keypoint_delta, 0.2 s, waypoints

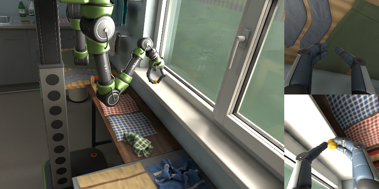R 137 562 1209, 7 100 4, -100 7 6, 17, tips 0 -17 144, 12 14 145, -12 19 146. L -469 650 1885, 0 100 0, -56 0 83, 16, tips 0 17 146, 12 -15 146, -12 -15 146. Base. Camera 822, 5 48 88, 99 -10 0

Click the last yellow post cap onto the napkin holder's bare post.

R458504556483500510514498504t500522490i500487495m500477489 L500500500503500496497500504t500500499i500500500m500500500 B500500500
